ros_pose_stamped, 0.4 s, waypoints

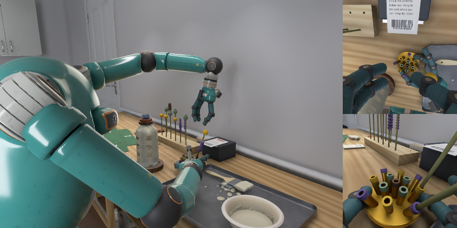R 478 216 33, 26 94 -22, 96 -23 14, 85, tips 0 -50 148, 12 76 146, -12 29 147. L 540 252 204, -19 10 -98, 36 -92 -17, 33, tips 0 25 145, 12 -27 147, -12 -25 147. Base. Camera 211 -711 447, 20 96 -21, 98 -21 -3
right_pose: {position: {x: 0.4785, y: 0.2163, z: 0.0334}, orientation: {x: -0.585, y: -0.516, z: -0.523, w: 0.344}}
right_gripper: {position: 0.0849}
right_thumb: {thumb_x: 0.0000, thumb_y: -0.0496, thumb_z: 0.1480}
right_index: {index_x: 0.0115, index_y: 0.0758, index_z: 0.1456}
right_middle: {middle_x: -0.0115, middle_y: 0.0291, middle_z: 0.1474}
left_pose: {position: {x: 0.5403, y: 0.2525, z: 0.2035}, orientation: {x: -0.976, y: -0.189, z: 0.086, w: 0.070}}
left_gripper: {position: 0.0334}
left_thumb: {thumb_x: 0.0000, thumb_y: 0.0246, thumb_z: 0.1450}
left_index: {index_x: 0.0115, index_y: -0.0268, index_z: 0.1473}
left_middle: {middle_x: -0.0115, middle_y: -0.0250, middle_z: 0.1471}
base: {forward: 0.0000, left: 0.0000, turn_left: 0.000}

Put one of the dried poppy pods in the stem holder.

right_pose: {position: {x: 0.4781, y: 0.2164, z: 0.0308}, orientation: {x: -0.586, y: -0.517, z: -0.521, w: 0.343}}
right_gripper: {position: 0.0696}
right_thumb: {thumb_x: 0.0000, thumb_y: -0.0460, thumb_z: 0.1486}
right_index: {index_x: 0.0115, index_y: 0.0759, index_z: 0.1455}
right_middle: {middle_x: -0.0115, middle_y: 0.0162, middle_z: 0.1435}
left_pose: {position: {x: 0.5140, y: 0.4168, z: 0.2165}, orientation: {x: -0.981, y: -0.191, z: 0.016, w: 0.029}}
left_gripper: {position: 0.0308}
left_thumb: {thumb_x: 0.0000, thumb_y: 0.0245, thumb_z: 0.1450}
left_index: {index_x: 0.0115, index_y: -0.0237, index_z: 0.1466}
left_middle: {middle_x: -0.0115, middle_y: -0.0240, middle_z: 0.1471}
